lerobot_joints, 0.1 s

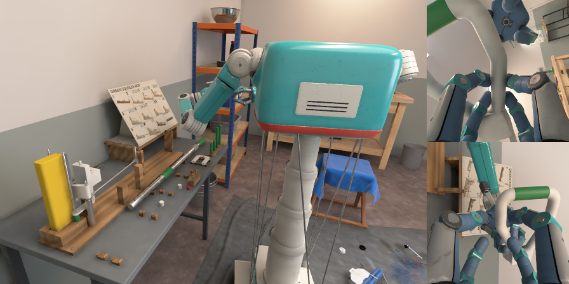R joints 66 1 -73 72 142 -20 -35, 340 287 338, -20 97 -11, 69 22 69, 38, tips 0 -25 123, 25 0 123, 0 26 123, -26 0 123. L joints 3 33 18 87 138 -91 -56, 387 351 352, 19 -94 28, -32 -33 -89, 19, tips 0 17 122, 16 0 122, 0 -16 122, -17 0 122. Torso joints 562. Base. Camera -920 296 584, 93 7 -37, 9 -99 4
{"right_j1.pos": 66.2, "right_j2.pos": 0.5, "right_j3.pos": -73.0, "right_j4.pos": 72.3, "right_j5.pos": 142.2, "right_j6.pos": -19.7, "right_j7.pos": -35.4, "right_grip.pos": 30, "right_thumb_x.pos": 0.0, "right_thumb_y.pos": -25.5, "right_thumb_z.pos": 122.9, "right_index_x.pos": 25.1, "right_index_y.pos": 0.0, "right_index_z.pos": 122.8, "right_middle_x.pos": 0.0, "right_middle_y.pos": 25.7, "right_middle_z.pos": 122.8, "right_ring_x.pos": -25.7, "right_ring_y.pos": 0.0, "right_ring_z.pos": 122.8, "left_j1.pos": 3.5, "left_j2.pos": 32.9, "left_j3.pos": 18.3, "left_j4.pos": 87.4, "left_j5.pos": 137.6, "left_j6.pos": -91.5, "left_j7.pos": -56.4, "left_grip.pos": 15, "left_thumb_x.pos": 0.0, "left_thumb_y.pos": 16.7, "left_thumb_z.pos": 121.7, "left_index_x.pos": 16.2, "left_index_y.pos": 0.0, "left_index_z.pos": 122.3, "left_middle_x.pos": 0.0, "left_middle_y.pos": -16.2, "left_middle_z.pos": 121.6, "left_ring_x.pos": -16.9, "left_ring_y.pos": 0.0, "left_ring_z.pos": 121.7, "t1.pos": 562.3, "forward.pos": 0.0, "left.pos": 0.0, "turn_left.pos": 0.0}

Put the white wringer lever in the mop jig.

{"right_j1.pos": 68.2, "right_j2.pos": -4.2, "right_j3.pos": -72.4, "right_j4.pos": 65.6, "right_j5.pos": 144.2, "right_j6.pos": -22.0, "right_j7.pos": -37.5, "right_grip.pos": 30, "right_thumb_x.pos": 0.0, "right_thumb_y.pos": -25.8, "right_thumb_z.pos": 122.7, "right_index_x.pos": 25.4, "right_index_y.pos": 0.0, "right_index_z.pos": 122.9, "right_middle_x.pos": 0.0, "right_middle_y.pos": 25.6, "right_middle_z.pos": 123.0, "right_ring_x.pos": -25.6, "right_ring_y.pos": 0.0, "right_ring_z.pos": 123.0, "left_j1.pos": 3.3, "left_j2.pos": 32.9, "left_j3.pos": 18.3, "left_j4.pos": 87.7, "left_j5.pos": 137.6, "left_j6.pos": -91.4, "left_j7.pos": -56.3, "left_grip.pos": 4, "left_thumb_x.pos": 0.0, "left_thumb_y.pos": -3.2, "left_thumb_z.pos": 108.9, "left_index_x.pos": -10.8, "left_index_y.pos": 4.0, "left_index_z.pos": 105.3, "left_middle_x.pos": -0.5, "left_middle_y.pos": 10.7, "left_middle_z.pos": 103.3, "left_ring_x.pos": 10.1, "left_ring_y.pos": 4.0, "left_ring_z.pos": 104.7, "t1.pos": 562.0, "forward.pos": 0.1, "left.pos": -0.1, "turn_left.pos": 0.0}
